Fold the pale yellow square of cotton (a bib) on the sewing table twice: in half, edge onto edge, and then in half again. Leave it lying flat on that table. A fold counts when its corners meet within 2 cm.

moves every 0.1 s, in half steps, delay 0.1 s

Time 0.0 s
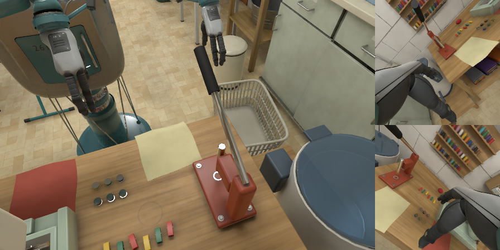C552 R437594351500600500532500405096t515488623i521606624m504606625e361551346 L513617419500600500468500595096t515512623i521394624m504394625e488601503

hold
R500494500e496488503 L500494500
R500478502e495464511 L500480502e501502492
R499460504e492440517 L498462502e502498486
R498450502498500500500e490430519 L498450502498500500500e506484485
R500444500e490434519 L500446500e510474487
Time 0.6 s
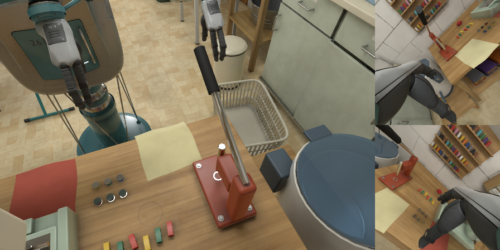C552 R437588352500600500532500405096t515488623i521606624m504606625e360544348 L513611419500600500468501595096t515512623i521394624m504394625e489600501

R500454498e492444517 L500454498e508472487
R500458498e492448515 L502458498e507470489
R500466498e494452513 L502464500502500500500e503474492
R502480498502500500500e495464511 L500478500e499484492
R502496498 L500494498e495500495
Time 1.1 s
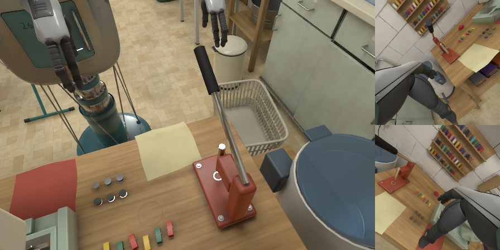C552 R437576351500600500532500405096t515488623i521606624m504606625e359528353 L514599419500600500468500595096t515512623i521394624m504394625e491593498

hold
hold
hold
hold
Lm500501500
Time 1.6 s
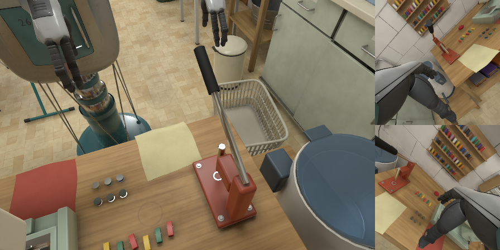C552 R437576351500600500532500405096t515488623i521606624m504606625e358526353 L513599419500600500468500595096t515512623i521394624m504394625e490593497

R500500500 Li498500500m500515500
L500500500i496500500m500547485
Li495500500m501555465
Lm502541453
Li498500500m502518464
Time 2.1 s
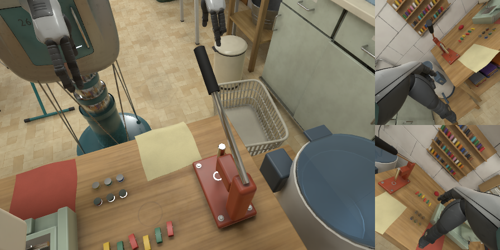C552 R437576351500600500532500405096t515488623i521606624m504606625e358526353 L513599419500600500468500595077t515512623i517395624m505447601e490593497

hold
hold
hold
L487512480t500495501i500505501
L472524459t500489501i500511501
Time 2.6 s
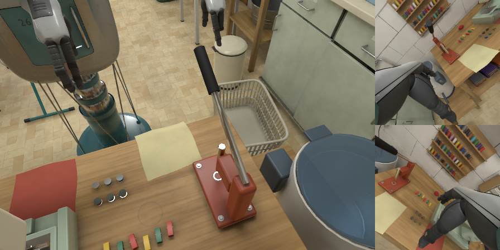C552 R437576351500600500532500405096t515488623i521606624m504606625e358526353 L513600418500600500468500595071t515512623i516395624m506457575e490593497

L460536439t500487501i500512501
L452544426t500487500i500513500
L449548420t500488500i500513500
L447550418t500487500i500513500
L447552418498498500500t500494500i500505500
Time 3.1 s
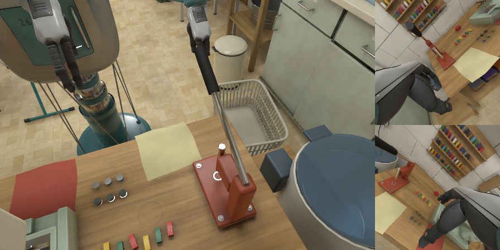C552 R437576351500600500532500405096t515488623i521606624m504606625e358526353 L502611400500600501468499595042t515493624i516415625m506457574e496590491

L449554418t501484499i501514499m500500498
L451554420t500498500i500503500m500499500e528508420
L453556420i499501500e501546413
L453560420t499503500m500500501
L451562420
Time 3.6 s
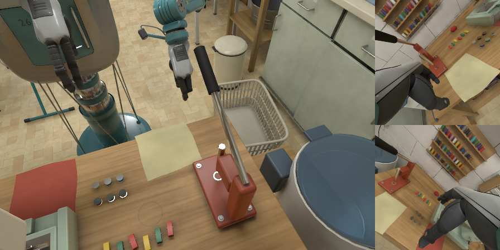C552 R437576351500600500532500405096t515488623i521606624m504606625e358526353 L488625379500600500467500594030t515485624i515424625m506456574e504591472

L453566423i500499500
L458570425
L464574430
L472576439
L482568456500498500500
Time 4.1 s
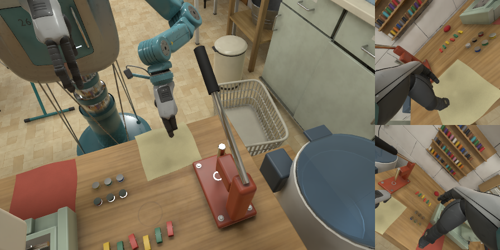C552 R437576351500600500532500405096t515488623i521606624m504606625e358526353 L478644360500600500467500594030t515484624i515422625m506457574e493608453

L492554473
L498532486
hold
hold
hold
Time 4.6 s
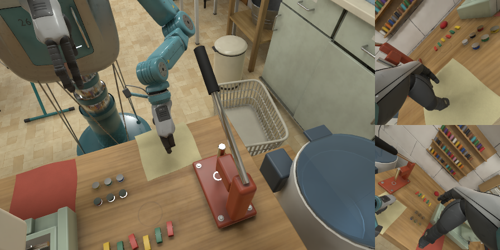C552 R437576351500600500532500405096t515488623i521606624m504606625e358526353 L476653355500600500466500594030t515484624i515422625m506457574e487612448

L499510504
L497526506
L497532506
L499522504
L498512502
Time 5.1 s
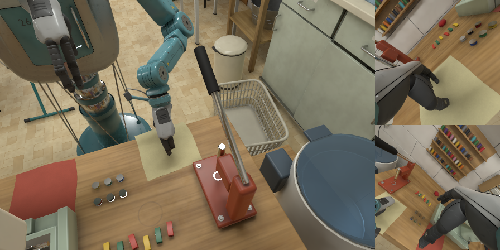C552 R437576351500600500532500405096t515488623i521606624m504606625e358526353 L475658356500600500466500594030t515484624i515422625m506457574e486613450

L498508500
hold
hold
L494508499
L485508496i500499501
L473508492500502500500t501499501
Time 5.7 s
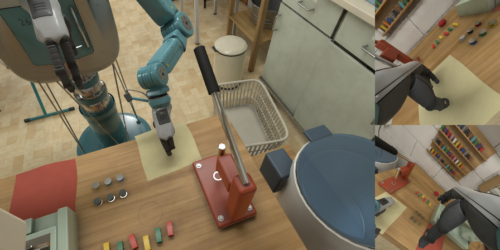C552 R437576351500600500532500405096t515488623i521606624m504606625e358526353 L475658356500600500466500594030t514485624i515423625m506457574e485614450

L460508489500504500500t502499501
L460508489502504502500
L464508491502504502500i501500500
L475508493t504500500
hold
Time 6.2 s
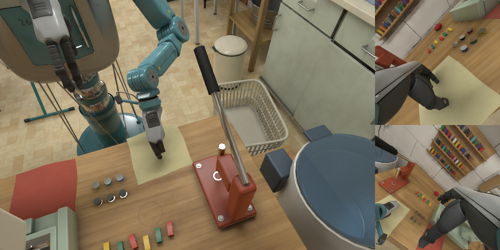C552 R437576351500600500532500405096t515488623i521606624m504606625e358526353 L467658353500600500468501595029t514483625i515422626m506457574e481616446

Lt504501500
hold
hold
L495486509496500499500t502504500i501497500
L492464517492500497500
L492454529481500492500t499503500i500498500
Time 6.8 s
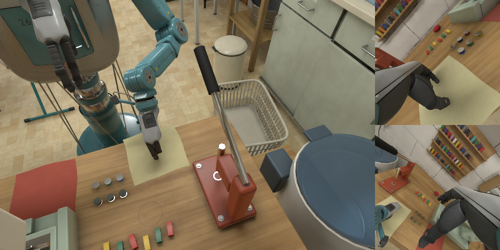C552 R437576351500600500532500405096t515488623i521606624m504606625e358526353 L465657353500600499469501595031t517485625i516421626m506457574e480616446

L487464542470500490500t498501500
L485478550466500488500t498500500
L485488550464498489500
L484498549464498489500
L484504549464500489500
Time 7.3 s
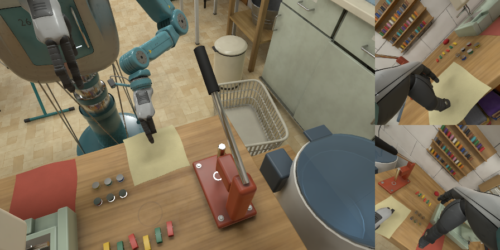C552 R437576351500600501532500405096t515488623i521606624m504606625e358526353 L463649363509596474469528591034t516487625i516419626m506457574e480617465

L484510549464500489500e456496591
L484518549466500488500e439496587
L487532542468498488500e421500573
L489546536472498490500e415502556
L491552523477500491500e433506529
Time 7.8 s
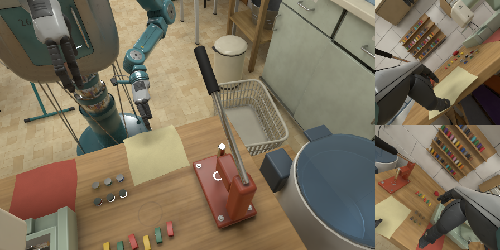C552 R437576351500600500532500405096t515488623i521606624m504606625e358526353 L459652374518582445473558577034t515487625i516419626m506457574e466616488

L499554494481502492500e470516488
L511546464485502494500e498524456
L517524449492500497500
L516504455
L509498475
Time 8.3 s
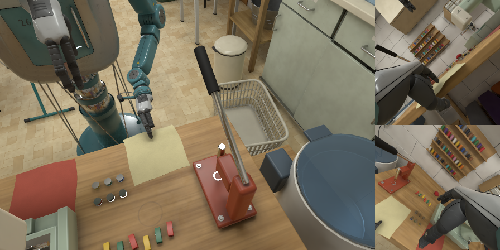C552 R437576351500600500532500405096t515488623i521606624m504606625e358526353 L460664370522571433477570567034t515487625i516419626m506457574e458620485

hold
L500500500
hold
L500498500t500496500i500504500
L500492502t500495500i500505500
L501486504498500498500i500505500
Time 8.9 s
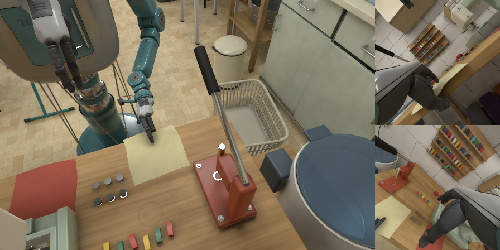C552 R437576351500600500532500405096t515488623i521606624m504606625e358526353 L461663367523571433477570567033t515487625i516420626m506457574e458621483

L501482504t500496500i500506500
L501482504t500496500i500506500
L499482504t500496500i500506500
L497484506t499496500i499506500
L497488506t499495500i499506500
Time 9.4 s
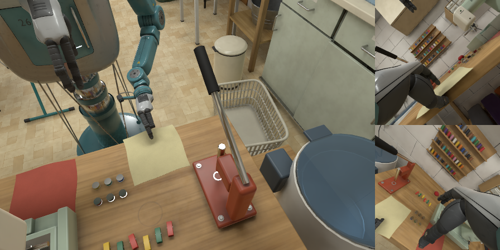C552 R437576351500600500532500405096t515488623i521606624m504606625e358526353 L461659368523570433478571567022t516480625i516429626m506457574e458620485

L499494504t500495500i500506500
L499498504t500495500i500507500
L499502504t500495500i501507500
L499504504t500494500i501507500
L499506504t500494500i501507500
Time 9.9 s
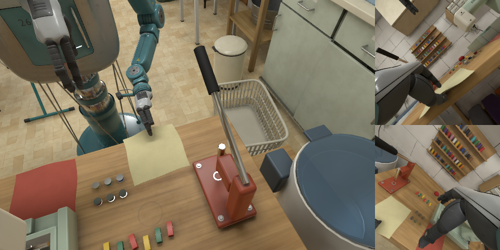C552 R437576351500600500532500405096t515488623i521606624m504606625e358526353 L461657369523570433478571567011t515473625i515439626m506457574e457620487

L499506504t500495500i501507500
L499506504t500494500i501507499
L499504504t500494499i501507498
L499504504t500494499i501506498
L499506504t500495500
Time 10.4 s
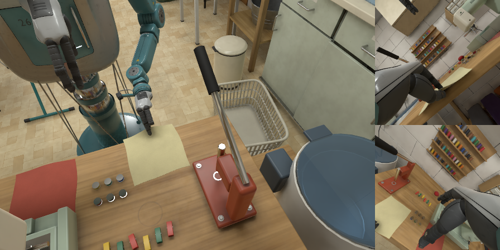C552 R437576351500600500532500405096t515488623i521606624m504606625e358526353 L460659371523570433478571566000t515465625i517449625m506457574e458620487

L499506504t500495500
L499504504t500494499i500499500
Li500504499
Lt501490497i501510497m500500497
L502498500504500501500t501486495i502515495
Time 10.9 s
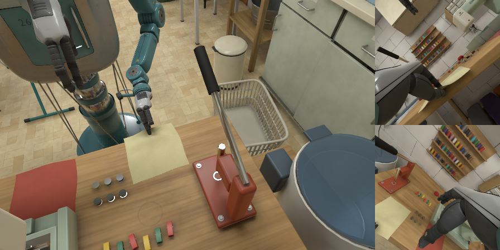C552 R437576351500600500532500405096t515488623i521606624m504606625e358526353 L460660372523570433478571567000t515462625i517447626m506457574e458619487

L504490497511500505500t502484494i503515494m500500497
L505476491517498506500i503515494m500500497
L504466487523498509500m500500497
L502466486530500510500m500500497
L502474486536502511500m500500497
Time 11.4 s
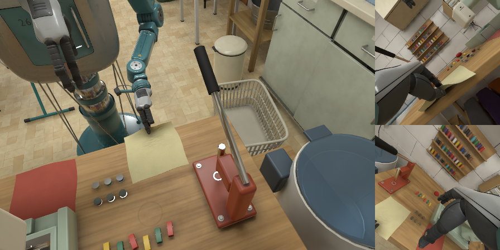C552 R437576351500600500532500405096t515488623i521606624m504606625e358526353 L461655370521578441474562574000t516462625i521449626m506457569e458619487

L504476485538502513500m500500497
L504478483538502513500t500485495m500500497
L504480481538500513500m500500497
L507484479536500513500e542494420
L507484475536500513500m500499498
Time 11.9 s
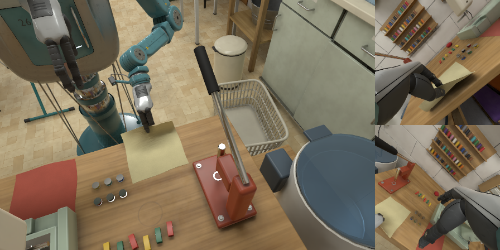C552 R437576351500600500532500405096t515488623i521606624m504606625e358526353 L462650367511595470469532590000t516461625i522449626m506457565e476618472

L510486472538500513500
L508488471538500513500m500499499
L512492466536500513500
L513494462536500513500
L516496455536500513500
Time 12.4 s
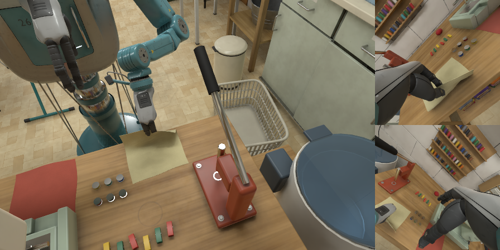C552 R437576351500600500532500405096t515488623i521606624m504606625e358526353 L464647361500600504468497595000t515461625i522449626m506455563e481616449

L517500447534500514500
L520504439528500510500
L522510435519500506500
L522522437510500503500
L519534445
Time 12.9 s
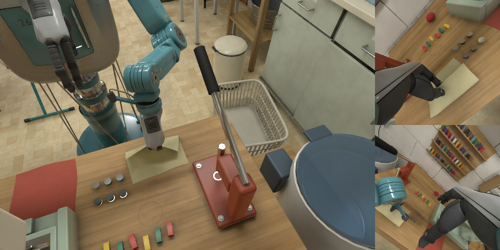C552 R437576351500600500532500405096t515488623i521606624m504606625e358526353 L468647347490594531470467590000t515461625i522449626m506455563e479610424

L515536462
L509532477
L505520489
L501508496
hold
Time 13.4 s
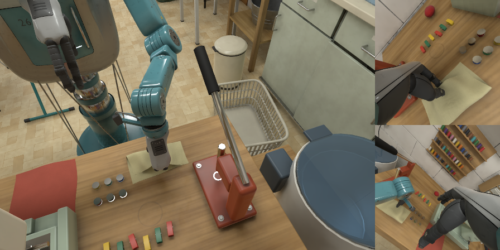C552 R437576351500600500532500405096t515488623i521606624m504606625e358526353 L471655338489594533470465589000t515461625i522449626m506455563e476607416

hold
L503500496498496500500
L507502489500492500500
L506502487500490500500
L506502487500490500500
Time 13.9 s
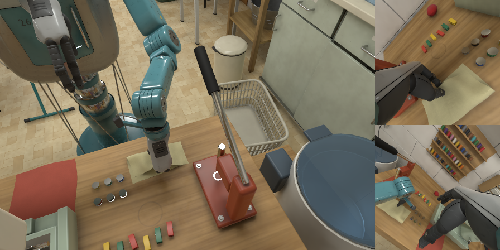C552 R437576351500600500532500405096t515488623i521606624m504606625e358526353 L472655337488594532467466588000t515461625i522449626m506455563e475607415

hold
L502500498
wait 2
L502500498t501489496i497512495m500500501
L503500496t500503499i496499499m500501505
L503498494t501518500i497481500m500501509
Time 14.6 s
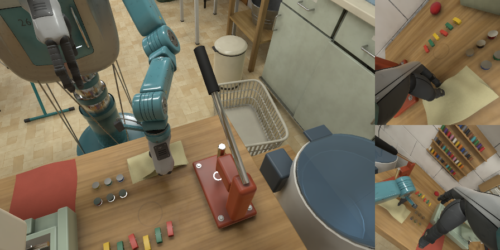C552 R437576351500600500532500405096t515488623i521606624m504606625e358526353 L473655335487594531464466587000t513461624i519448626m506455563e474606414

L501496494t503523500i497475500m500499508
L501496494t501520500i497476499m500500506
L503496494t500510500i498488499m500500504
L503496494
L501492494
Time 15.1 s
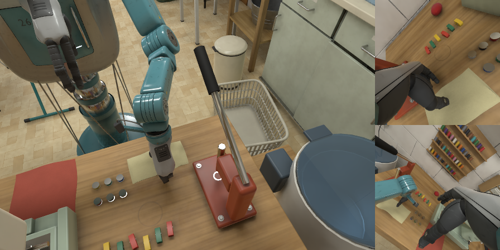C552 R437576351500600500532500405096t515488623i521606624m504606625e358526353 L474654333487594531464466587030t515484624i515422625m506456574e474605412

L499484496498506498500
L498478502496512499500
L499478506494520497500
L497482506492528497500
L495488507490532497500
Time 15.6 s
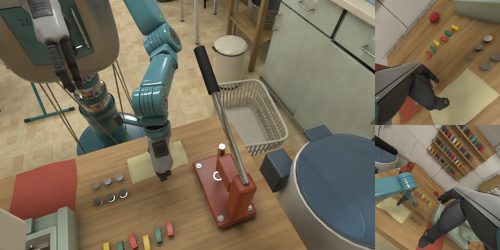C552 R437576351500600500532500405096t515488623i521606624m504606625e358526353 L474650333492595529473470592030t515484624i515422625m506456575e476604413

L495494507490532499500
L495496507490534499500
L495496507490534499500
L495498509490532499500
L497500508490532501500
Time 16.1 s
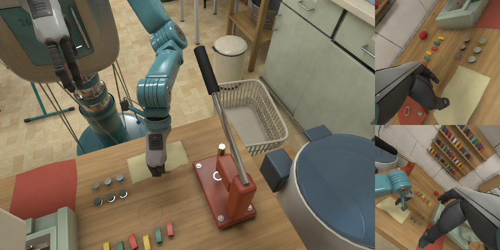C552 R437576351500600500532500405096t515488623i521606624m504606625e358526353 L473648335501598521502479598030t515484624i515422625m506456575e480606419

L497500508490534503500
L497502508490534503500
L497502508488532504500
L497502508488532504500
L497502508490534503500
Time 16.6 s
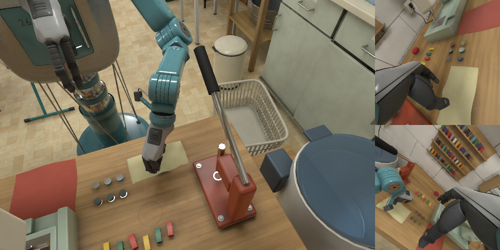C552 R437576351500600500532500405096t515488623i521606624m504606625e358526353 L472648337504599510532489594030t515484624i515422625m506456575e484606424

L497504506491534505500
L497506506491532505500
L499510508493530505500
L499514506495524505500
L498514502496518503500
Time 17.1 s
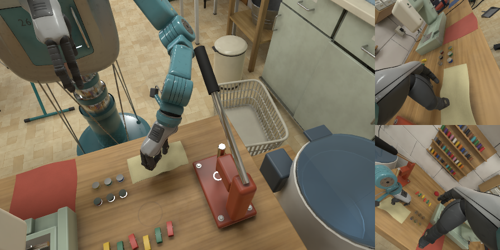C552 R437576351500600500532500405096t515488623i521606624m504606625e358526353 L471650338501600501559498581030t515484624i515422625m506456575e486606427

L498510500
L500504500498502500500
hold
hold
L500502500
L498512502
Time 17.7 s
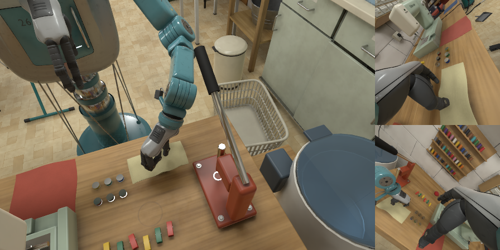C552 R437576351500600500532500405096t515488623i521606624m504606625e358526353 L471652338501600499563500578030t515484624i515422625m506456575e486606427

L498524502
L498528502
L498528502
L500520502
L500512502
